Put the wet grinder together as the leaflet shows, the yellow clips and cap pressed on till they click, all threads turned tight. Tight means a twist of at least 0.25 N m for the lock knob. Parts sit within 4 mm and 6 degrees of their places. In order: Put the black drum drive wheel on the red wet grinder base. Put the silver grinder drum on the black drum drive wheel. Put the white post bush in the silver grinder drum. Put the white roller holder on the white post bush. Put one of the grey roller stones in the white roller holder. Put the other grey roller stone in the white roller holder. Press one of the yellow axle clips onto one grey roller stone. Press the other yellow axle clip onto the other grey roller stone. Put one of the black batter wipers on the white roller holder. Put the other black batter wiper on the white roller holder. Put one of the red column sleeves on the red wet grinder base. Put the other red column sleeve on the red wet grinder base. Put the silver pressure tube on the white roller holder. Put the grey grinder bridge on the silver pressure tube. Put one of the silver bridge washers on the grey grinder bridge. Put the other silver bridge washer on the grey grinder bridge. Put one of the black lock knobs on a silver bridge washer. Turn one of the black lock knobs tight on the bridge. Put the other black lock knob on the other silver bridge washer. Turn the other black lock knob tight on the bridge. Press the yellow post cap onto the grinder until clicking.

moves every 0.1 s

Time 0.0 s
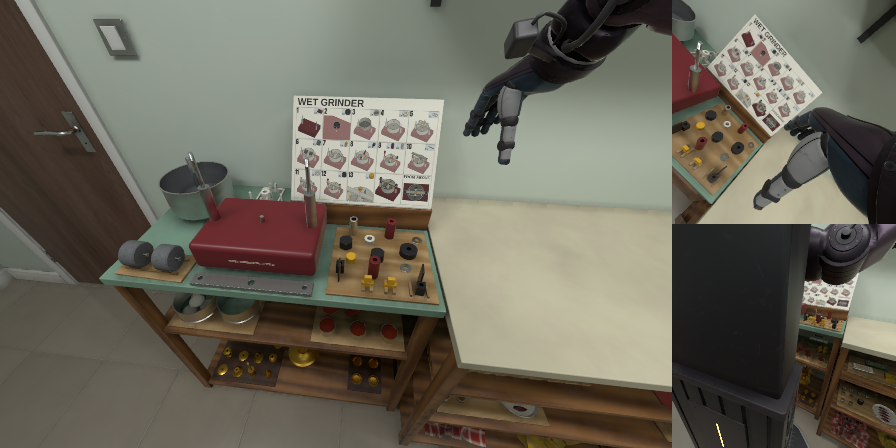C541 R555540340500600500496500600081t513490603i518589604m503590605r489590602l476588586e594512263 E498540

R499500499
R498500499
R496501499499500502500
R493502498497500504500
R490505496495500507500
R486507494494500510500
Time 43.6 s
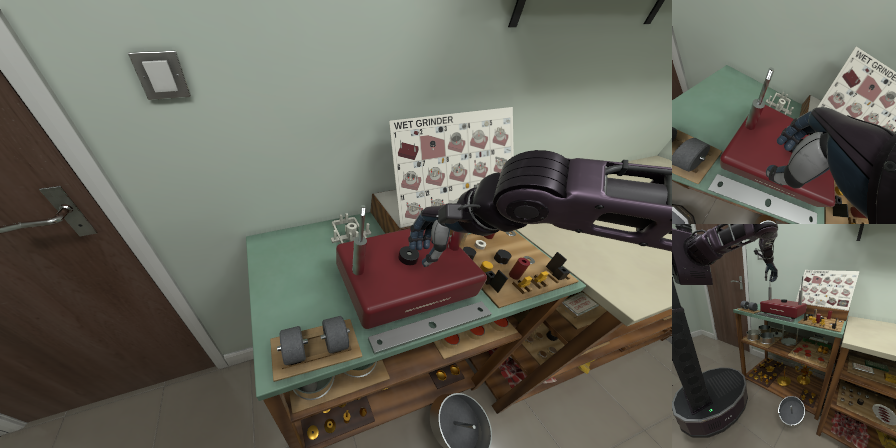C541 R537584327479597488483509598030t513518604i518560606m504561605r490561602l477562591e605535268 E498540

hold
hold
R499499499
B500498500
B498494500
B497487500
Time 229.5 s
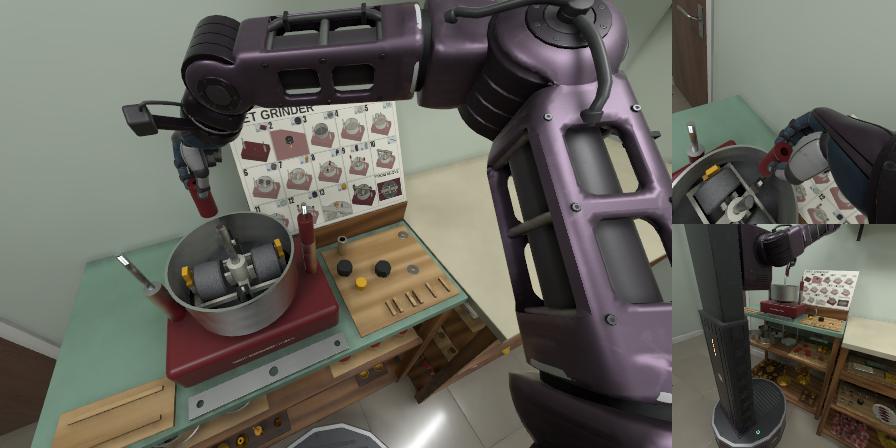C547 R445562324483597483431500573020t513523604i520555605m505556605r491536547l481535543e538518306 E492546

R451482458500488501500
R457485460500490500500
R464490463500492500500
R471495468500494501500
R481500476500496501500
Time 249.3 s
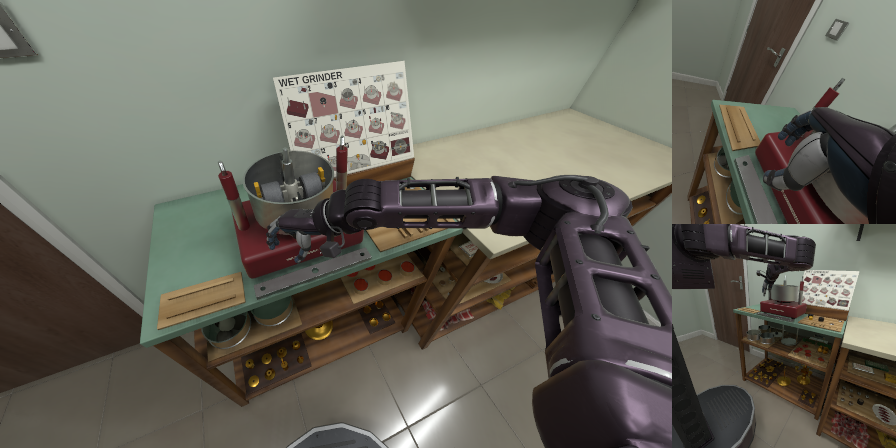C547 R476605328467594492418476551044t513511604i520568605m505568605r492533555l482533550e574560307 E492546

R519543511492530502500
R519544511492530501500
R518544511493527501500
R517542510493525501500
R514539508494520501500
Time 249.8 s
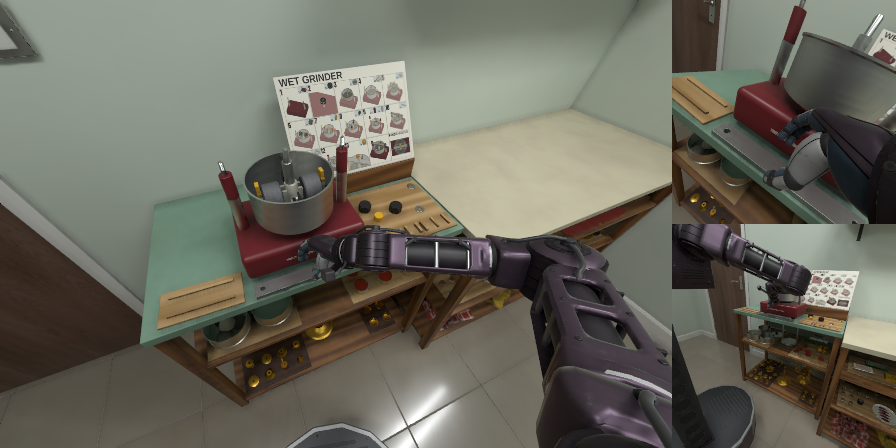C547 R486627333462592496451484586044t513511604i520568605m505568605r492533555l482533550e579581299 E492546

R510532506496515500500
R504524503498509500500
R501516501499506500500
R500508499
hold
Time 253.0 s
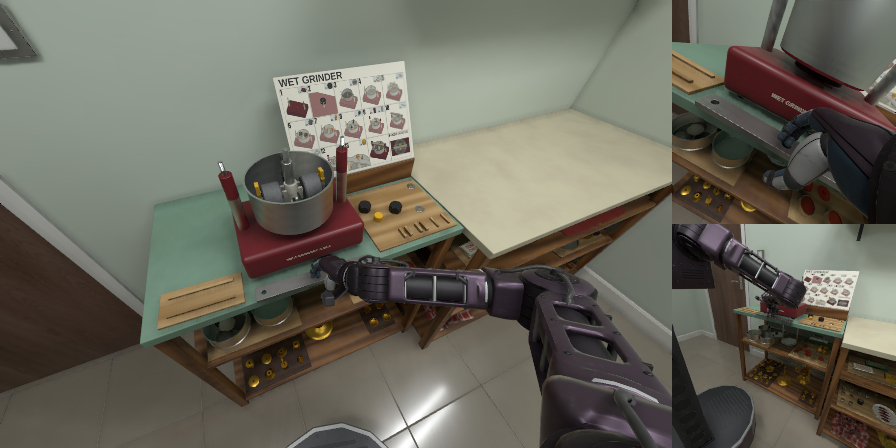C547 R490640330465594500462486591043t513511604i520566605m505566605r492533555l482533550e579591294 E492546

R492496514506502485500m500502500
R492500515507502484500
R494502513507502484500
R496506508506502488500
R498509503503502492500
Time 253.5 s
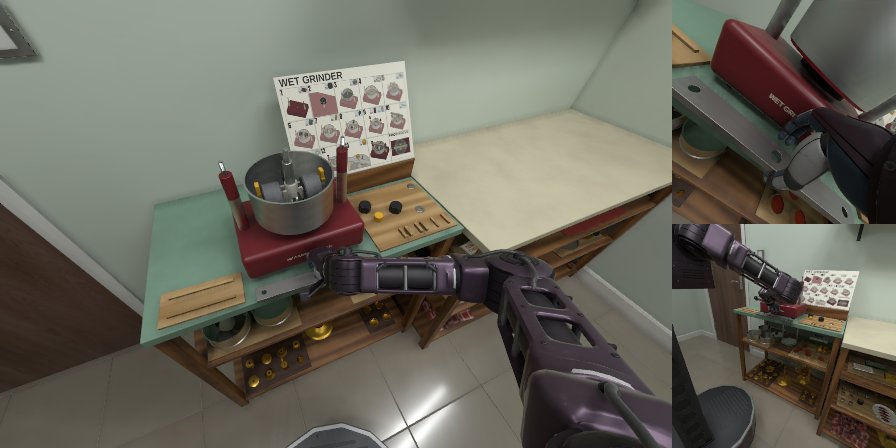C547 R488640337491599512461486591044t513511604i520567605m505568605r492533555l482533550e568591300 E492546

R499509500
R499508499501500499500e498500501
Re500499501
hold
hold
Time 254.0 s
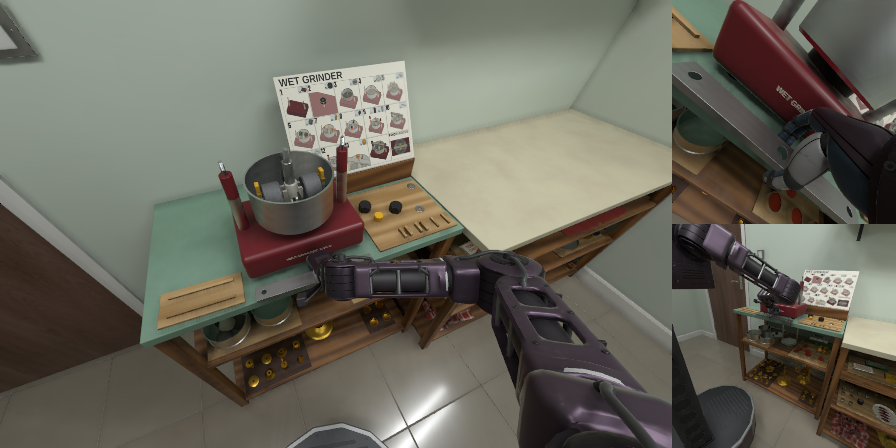C547 R488643337494599513462485591044t513511604i520567605m505568605r492533555l482533550e566592301 E492546

hold
Rt500512500i500488500m500488500
hold
Rt500512500i500491500m500489500
R500500499t500503499i499500499m500500499
Rt501510497i499497498m500498497r500501498l500500498
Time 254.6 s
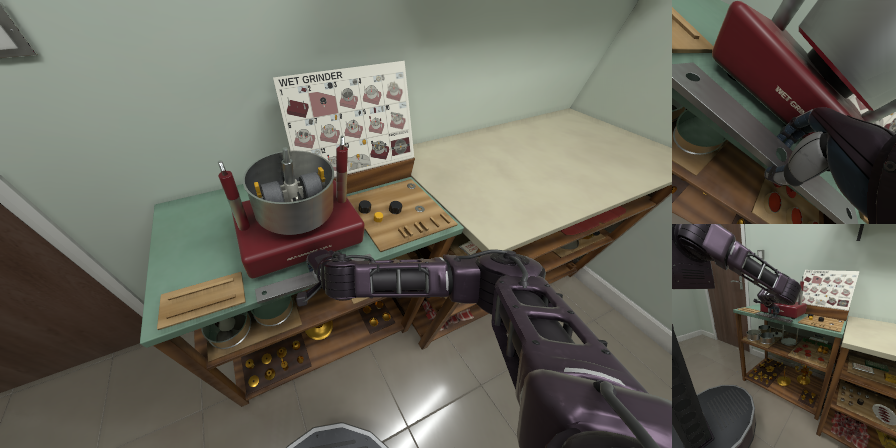C547 R488643338494599513462485591033t513516605i520562606m505562606r492533555l482533550e566591301 E492546

Rt501517495i499493498m500494496r500500497
Rt501516496l501500498
Rt501516497i499491499m499491498r500500498l501501498
Rr500500498
R499498500t501516496r500500498l500500498
R499496499m500492498r500500498l500500498
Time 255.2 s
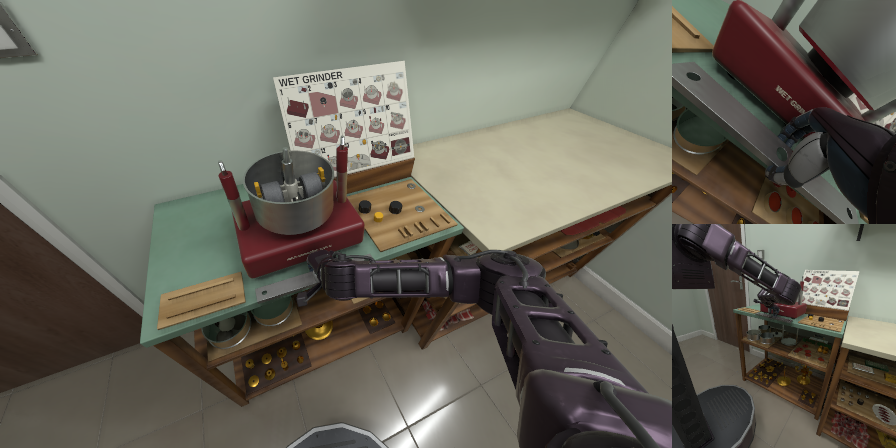C547 R488643338494599513462486591032t513517604i520561605m505561605r492534551l483533546e567591301 E492546

R499494499
R499494499r500500498l500500498
hold
hold
Rr499501499l500501499
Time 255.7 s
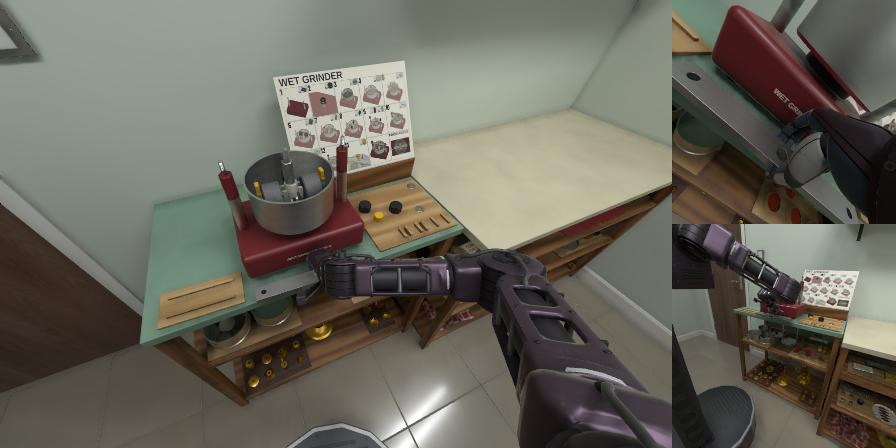C547 R488642337494599513462486591032t513517604i520561605m505561605r492534549l482533544e567591301 E492546

hold
R499497499
R500492499
R500485498r500501499l500501499
R501475497
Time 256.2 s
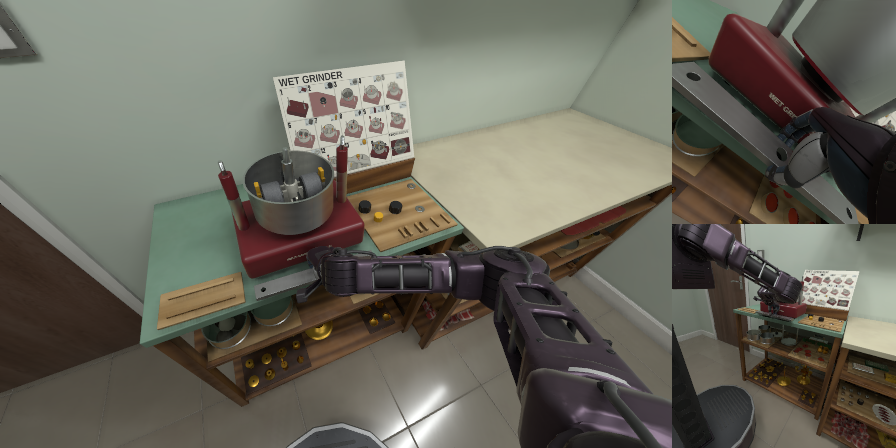C547 R488639337494599513462485591032t513517604i520561605m505561605r491535548l482534543e567590301 E492546

R501466494
R503456490e507476508
R504448486499499499500e507461512
R503442487e506444516
R501439490500499500500e503431515
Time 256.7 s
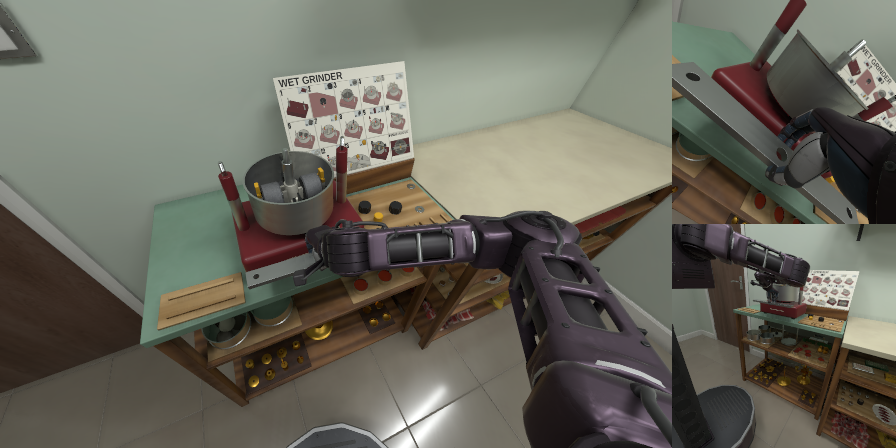C547 R490614332494599513461486591031t513517604i520561605m505561605r491535547l482535543e570574306 E492546

R498438499500499500500e499423511
R495439509e496419504
R490442519499499499500e490427499
R487445528e487446497
R484449534e484466499
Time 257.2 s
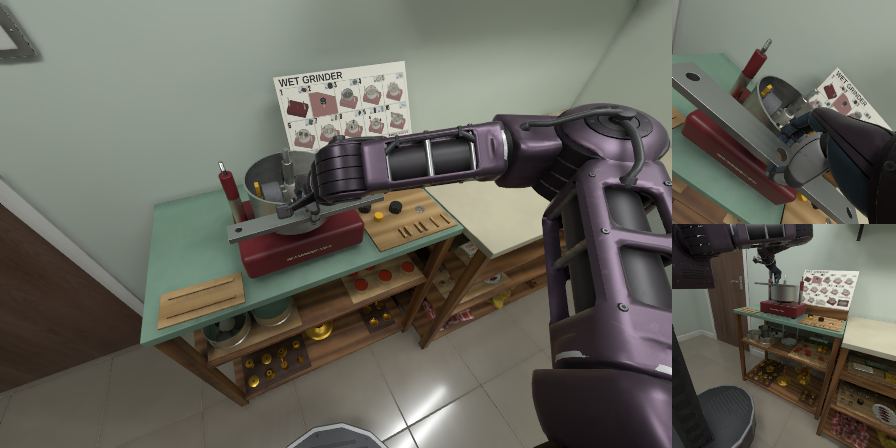C547 R486586341495599512459487590031t513517604i520561605m505561605r491535547l482535543e567540308 E492546

R482455539e480477501
R480461543500499500500
R479465546
R479472544
R482479540
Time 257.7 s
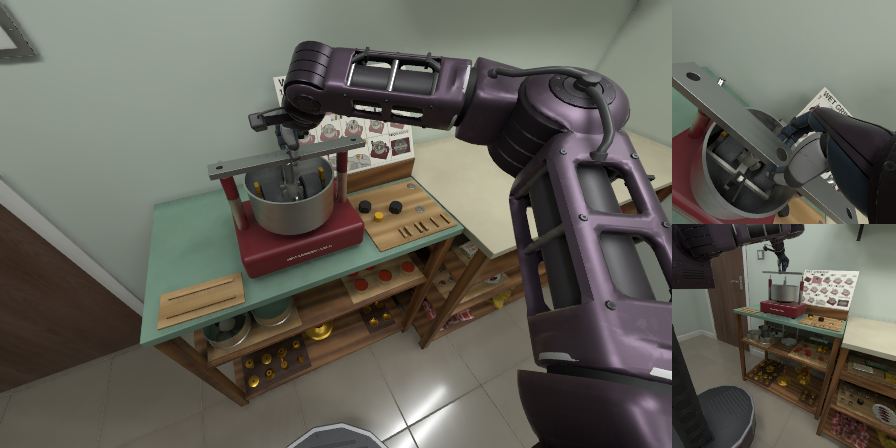C547 R477569363495599511458488590031t513517604i520561605m505561605r491535547l482535543e553532310 E492546

R484488534
R487495527
R492503517
R496506509501499500500
R498505502
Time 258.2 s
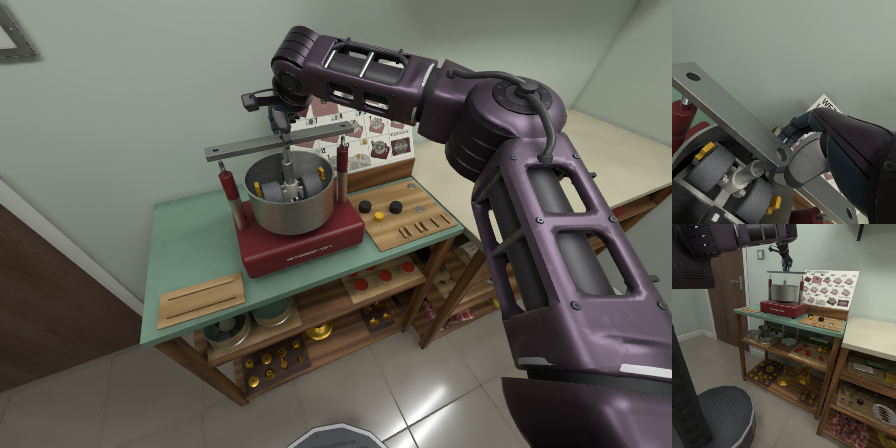C547 R473568374494599511458487590031t513517604i520561605m505561605r491535547l482535543e543535312 E492546

R499502499501500500500
hold
hold
hold
Rt500517496r500501500
hold
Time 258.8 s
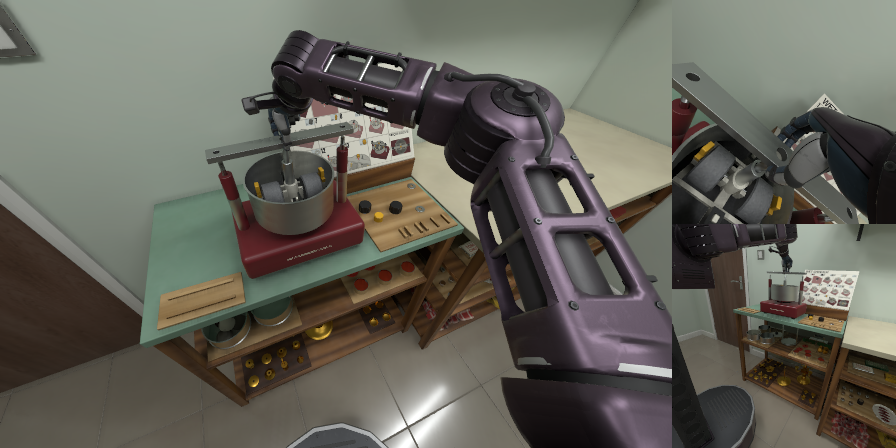C547 R472569374494599512458487590031t512517604i520561605m505561605r492536547l482535543e543535312 E492546

R500498498
hold
hold
R499498498
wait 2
R499499498501501500500
R499502497502502501500
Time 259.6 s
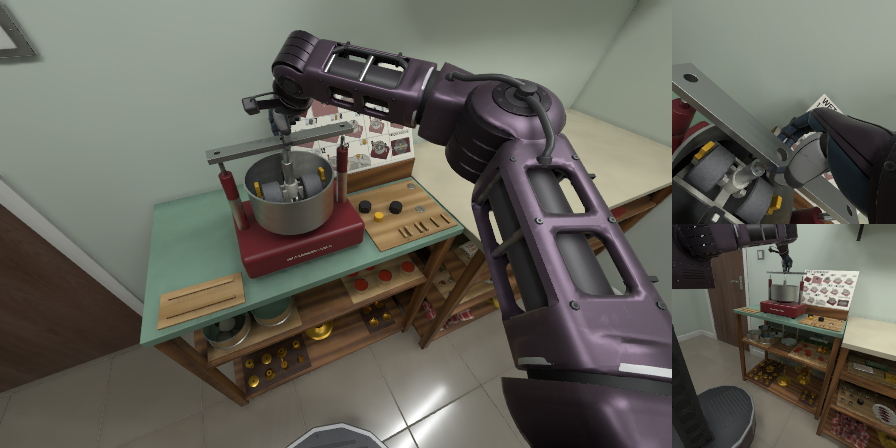C547 R473569374494599513458486590031t512517604i520561605m505561605r492536547l482535543e543535312 E492546

R499504497502503502500
R499505497
R499505498
R499504498
R499504498t502517496
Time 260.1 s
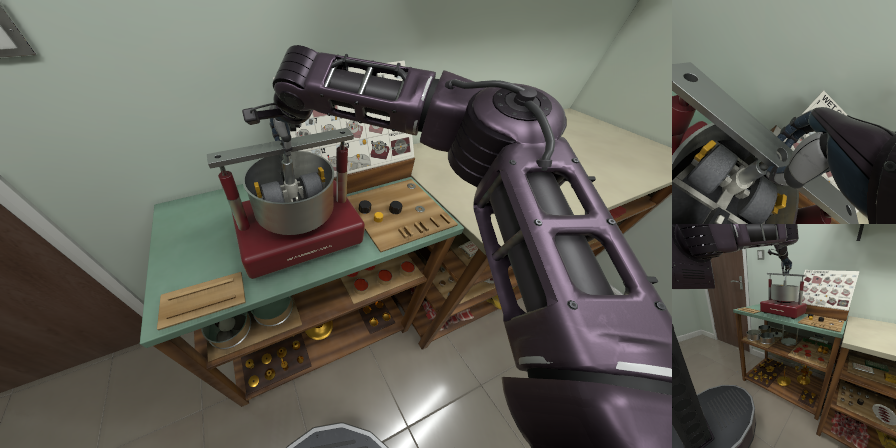C547 R472572373493599514461484591031t512517604i520561605m505561605r492536547l482535543e544536313 E492546

R499504498
R500505499
R500505499
R499505498
R499504498
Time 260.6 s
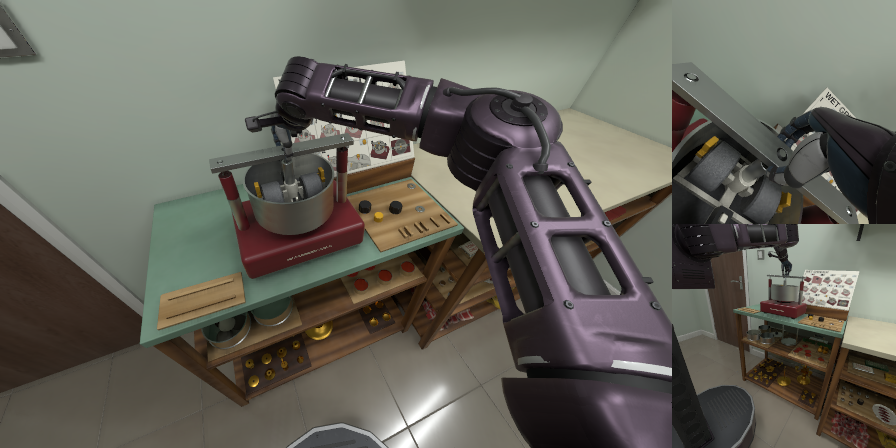C547 R473575373493599514461484591031t512517604i520561605m505561605r492536547l482535543e544538313 E492546

R499504498
R499504498
R499504498
R499504498
R500504498
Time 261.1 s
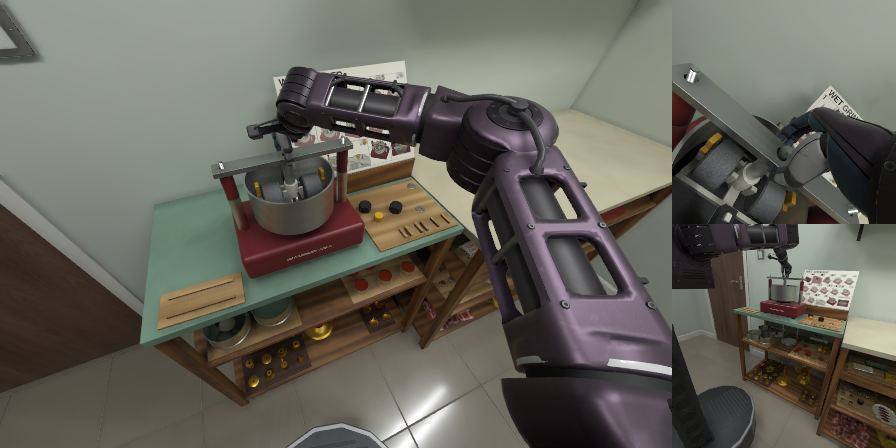C547 R472578373493599514461484591031t512517604i520561605m505561605r492536547l482535543e545540313 E492546

R500504499
R499502499
hold
Rt503517496
hold
hold
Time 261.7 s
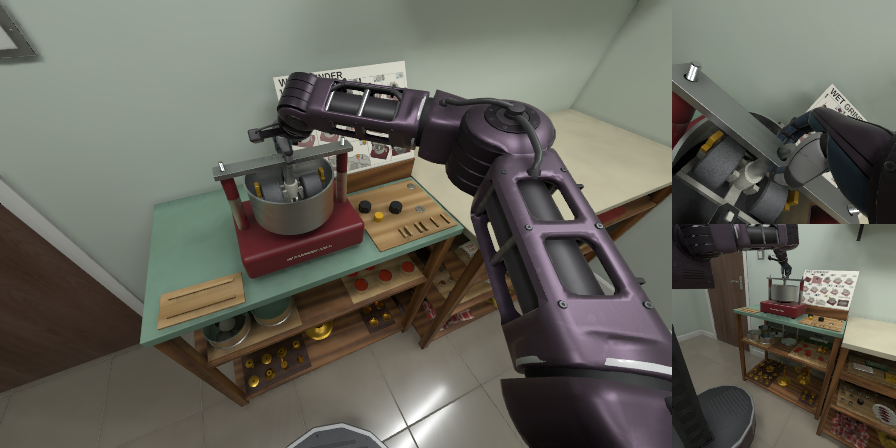C547 R472579373493599514461484591031t512517604i520561605m505561605r492536547l482535543e545541314 E492546

R499500498t502511498i499495499m499495499
Rt500503500i500499500m500499500
R499499499t500498500i500502500m500501500
R499497499t500496500i500503500m500503500
R499493499t500494500i500506500m500506500r500500501l500500501
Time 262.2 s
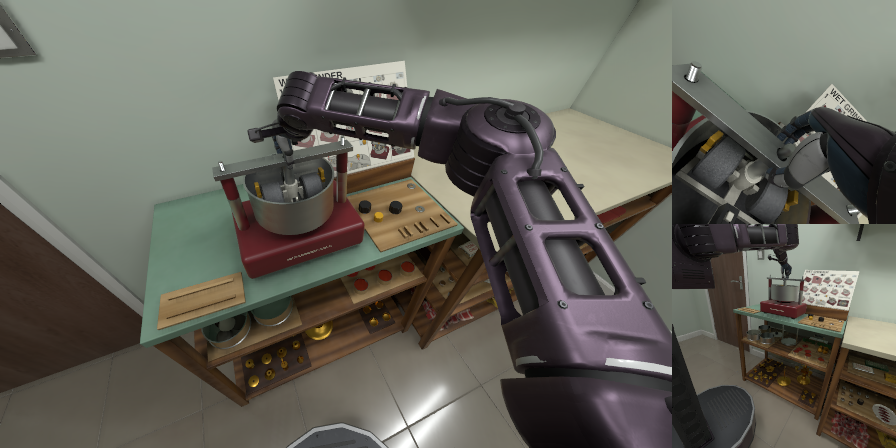C547 R472579373493599514461484591037t512514604i520564606m505564606r492536547l482535543e545540314 E492546

R499487499r500498503l500499503
R499480499t501497500i500502500m500503499r500498505l501497503
R499474498t501500500r500500504l500499503
R499472498r500500502
R499474499r500500502l500500501e497485496
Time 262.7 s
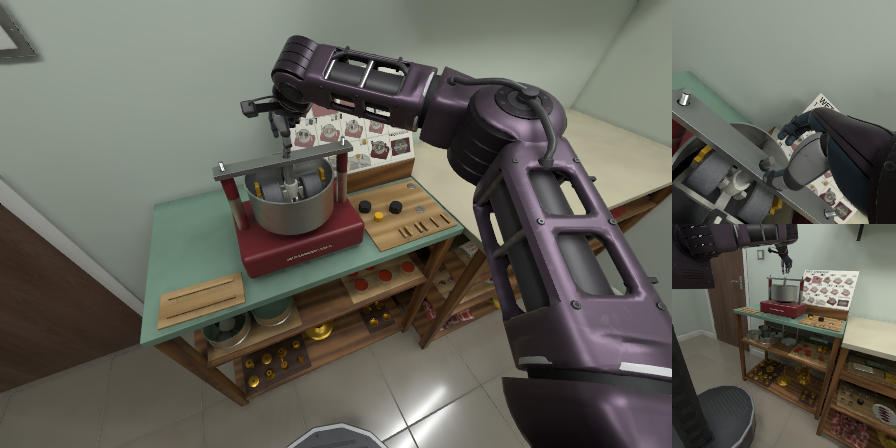C547 R472568373493599514461484591044t513511605i520568606m505568605r492535552l482534547e544536313 E492546

R499480499l500500501
R499486499r500500502l500500501
Rr500500502l500500501
R499497499l501500501
Rl501500501
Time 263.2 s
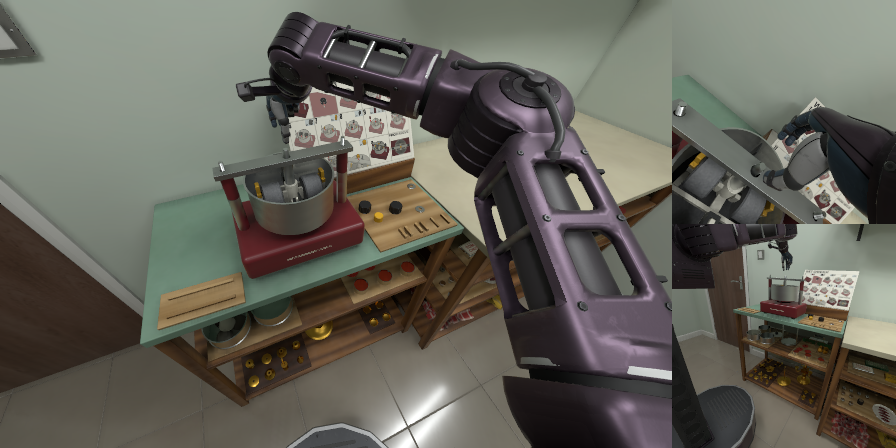C547 R472563374493599514461484591044t513511605i520568606m505568605r492534555l482533548e543533312 E492546

R499499498l500500501
Rl500500501
Rt500499500i500501500m500499500l500500501
Rt500495501i498507501m499491497
Rt500487500i496514500m499476483
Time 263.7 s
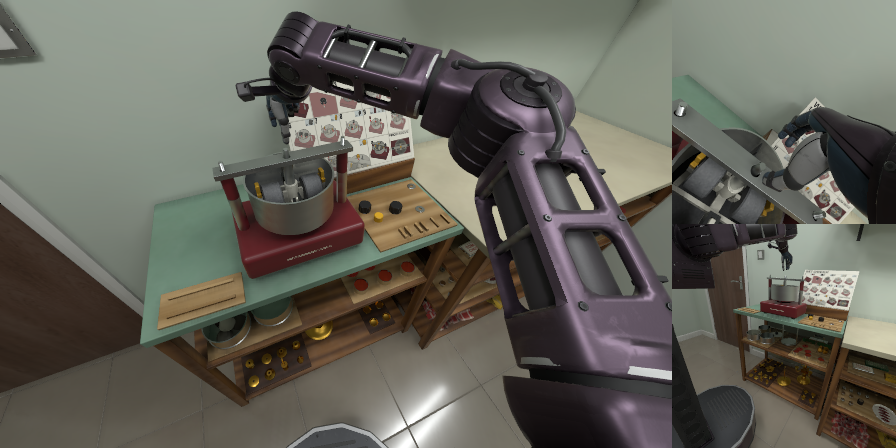C547 R472563373493599514461484591046t513508605i519572606m505562603r492534555l482533549e543533312 E492546

Rt500482499i495517499m500471467
Rt500484498i495514497m501480464l500500501
Rm501492479
Ri498502499m500498492
Rm500500496
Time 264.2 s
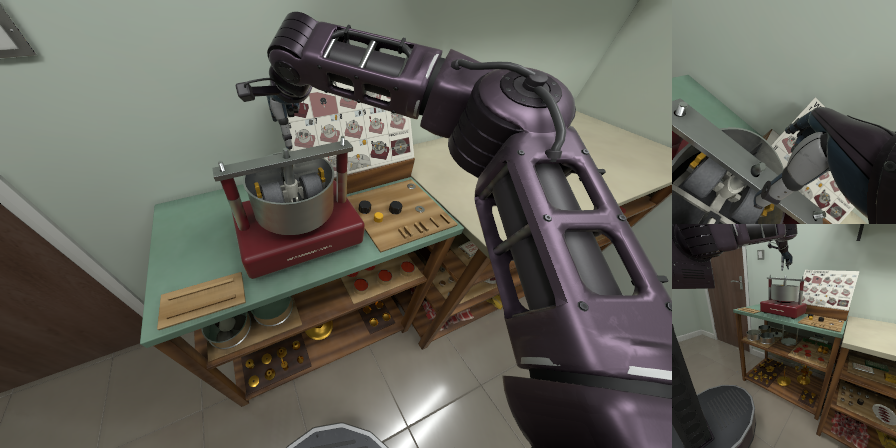C547 R472563373493599514461484591058t513490603i513586605m505536566r492534555l482533550e543533312 E492546

Rt500499500
hold
B501500500
B509497500
B522493500
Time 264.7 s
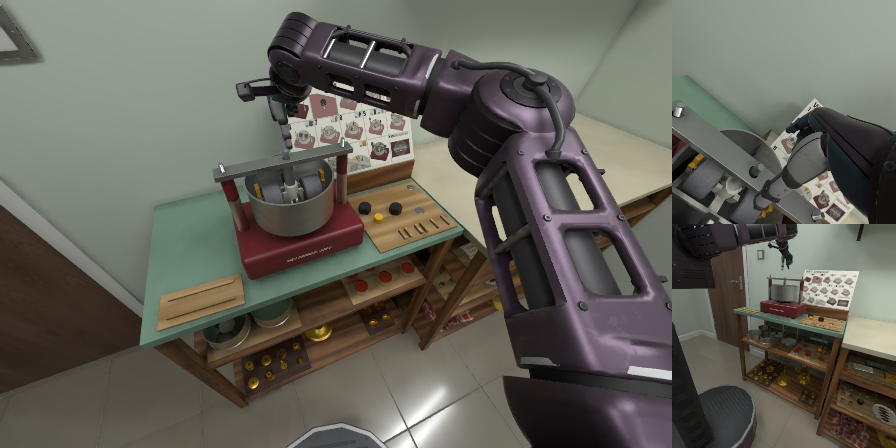C546 R472563374493599515461484591060t512489603i513587605m505536563r492534555l482533550e543533312 E492546

B536490500
B546487500
B552485500
B552485500
B548486500
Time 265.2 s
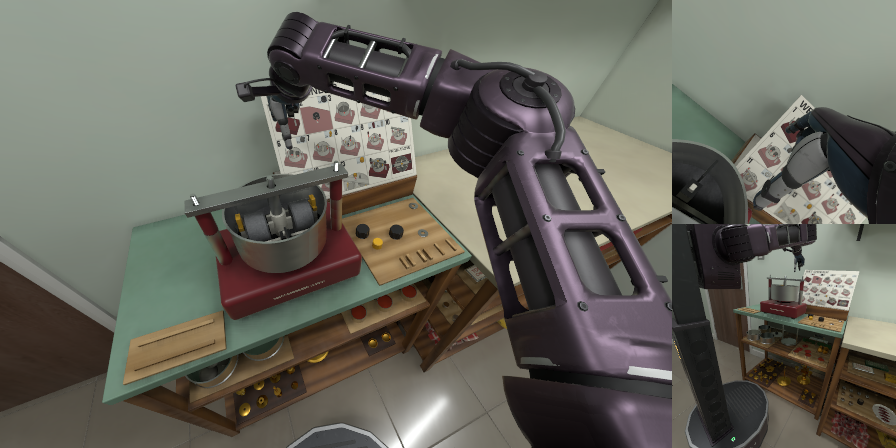C547 R472563373493599514461484591060t512489603i513587605m505536563r492534555l482533550e542533308 E492546

B538489500
B525493500
B510497500
hold
hold
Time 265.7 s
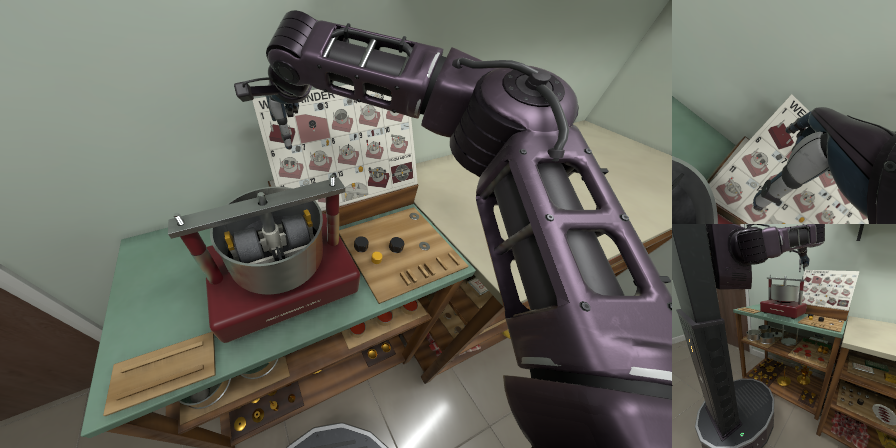C547 R472563373493599515461484591060t512489603i513587605m505536563r492534555l482533550e543532312 E492546

hold
hold
hold
hold
hold
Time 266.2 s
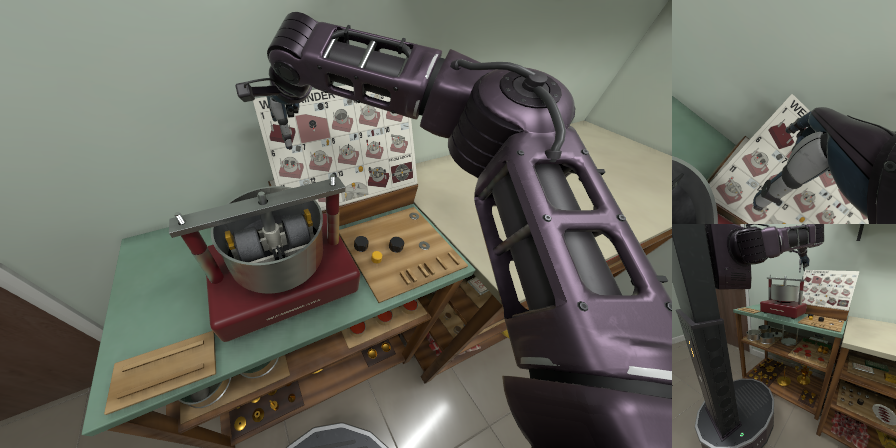C547 R472563373493599514461484591060t512489603i513587605m505536563r492534555l482533550e543533312 E492546

hold
hold
hold
R503498499500501500500t500508501i499492499
R510497499t500512497i499488493
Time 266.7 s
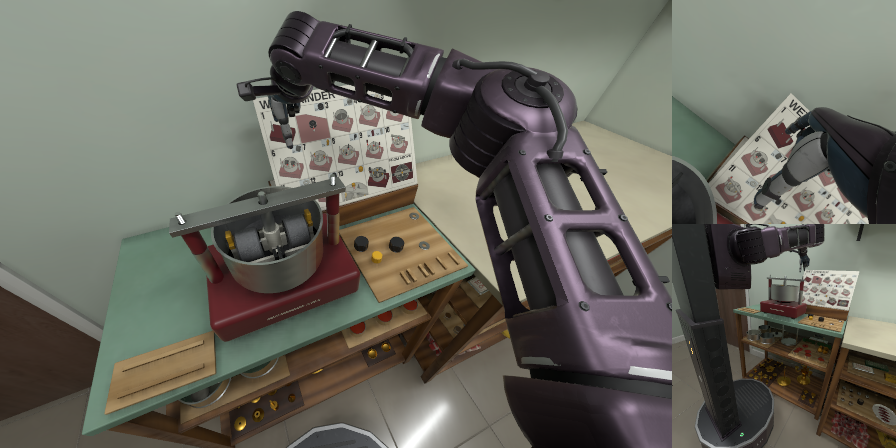C547 R474563374493599514462484591054t512492604i512581605m505536563r492534555l482533550e543532312 E492546

R521505501499503501500t500513494i500487489
R531516503499505501500t501508494i501490488
R540526506498507501500i501492493
R547531508498508502500i500497497
R551535509498510502500t499496489i500498499e538517494
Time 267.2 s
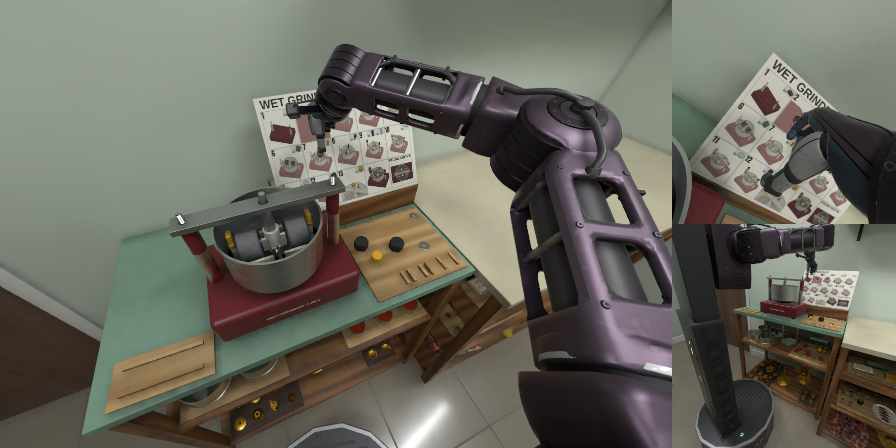C547 R492574377492599513472486595033t514506601i513567592m505536563r492534555l482533550e557538311 E492546

R552535509497511502500t499502488e534516493
R552535509497512502500t499504497i500497500e530517493
R552535510497512503500t500503501i501494499m500500498r500500499l501500499e529520492
R552535511497512503500t500502496i500500499m500500499r500499500l501500500e526518491
R552535511497512502500t500501495i500502500
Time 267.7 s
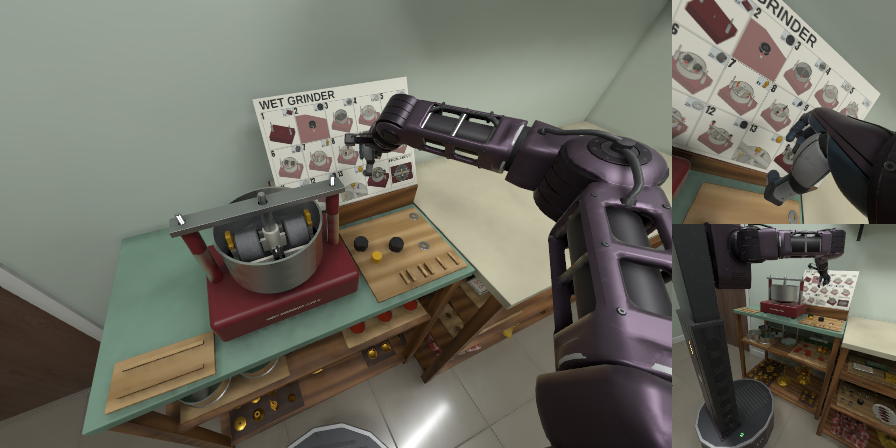C547 R519592382489599509493490599027t513510593i514564591m505536561r492534555l482533550e572547307 E492546

R551536510497513502500m500500501r500500501
R551536511497513503500t500500499i500500501
R550536511497512503500t500503500i500496500m500500499r500500499l500500499
R549538511498512502500t500502500i500501500m500501500r499500500l500499500
R547541511498512502500t500502500i500502500r500500501e504519497
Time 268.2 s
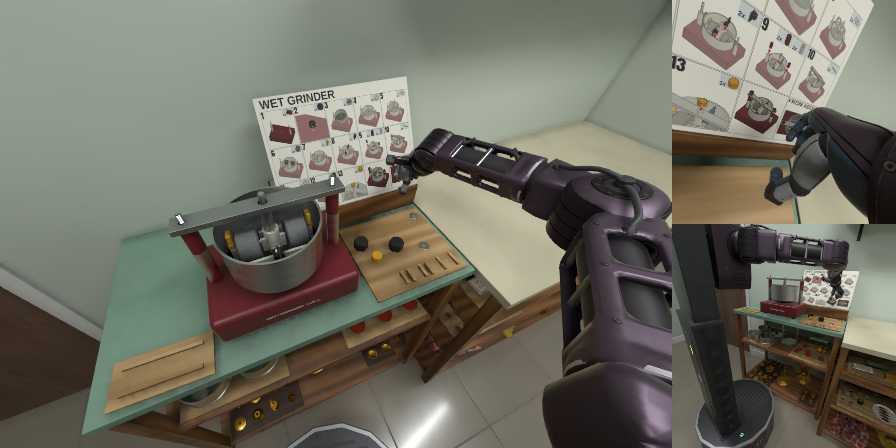C547 R545612388486599507515496599026t513512591i513564591m505537562r491534555l482533550e580557303 E492546

R543542510498510502500i500502500m500500501r500500501e499519500
R536542508498509502500e495521501
R528542506499508501500e491522503
R517538504499506501500
R510532502499504500500
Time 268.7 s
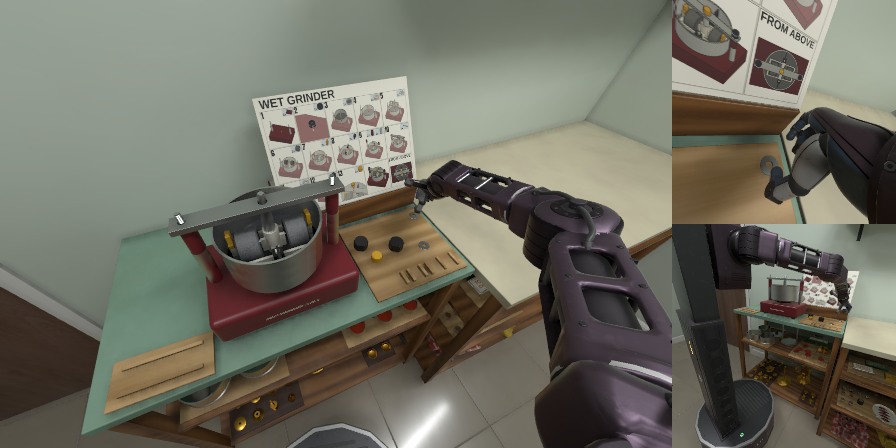C547 R560632392484599505528500596026t513513591i513566591m505537563r492534556l482532550e577567304 E492546

R503523500500503500500
R501516499
hold
R499501499
hold
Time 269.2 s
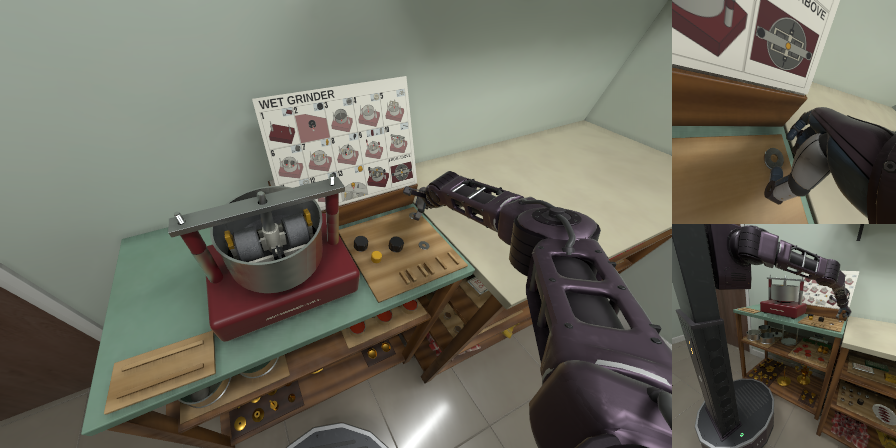C547 R561638392484599505530500595026t513513591i513566591m505537563r492534556l482532550e574572305 E492546

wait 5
R499498499
hold
hold
hold
R500506500
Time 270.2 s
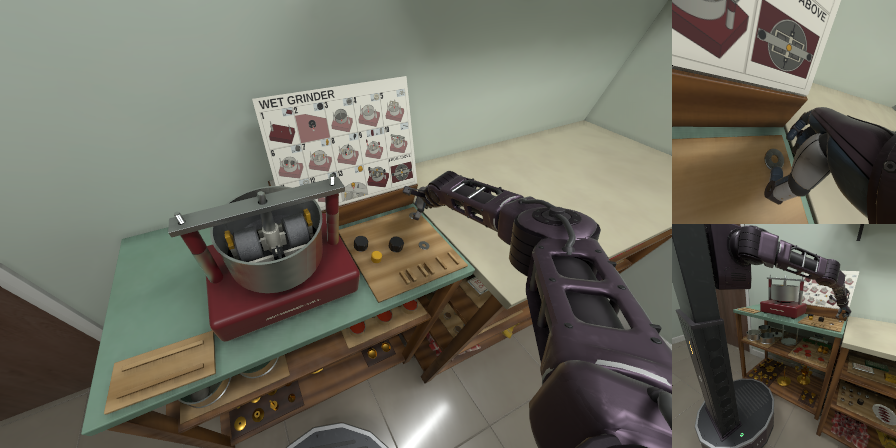C547 R561638392484599505530500595026t513513591i513566591m505537563r492534556l482532550e574572305 E492546

R500513500500500501500
R499516500
R499514499
R499509499
hold
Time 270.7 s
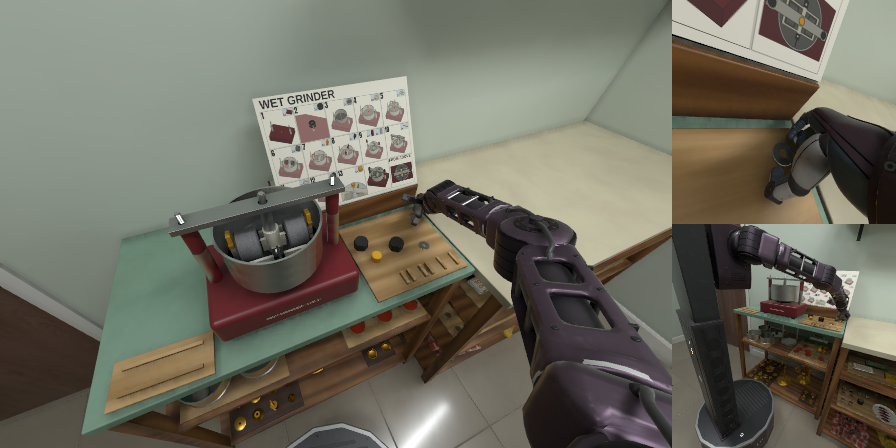C547 R561644393483598505530500595026t513513590i513566591m505537563r492534556l482532550e570576306 E492546

hold
Rt501506500i501494500
Rt501512500i501488500
hold
Ri501495500
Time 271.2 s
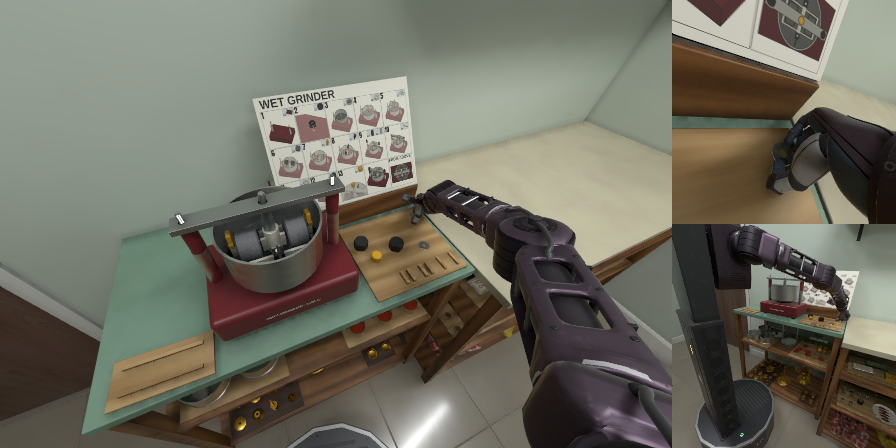C547 R561644393483598505530500595014t514521591i514557592m505537562r492534556l482532550e570576306 E492546

R499501498t499498500i500499499
Ri501496498m500500498r500500498l500501498
R499501499t500498499i501495498m500500497l501500498
Rt500501499i501494498r500500497l501500498
Rt500503499i500495499m500500497l500500498
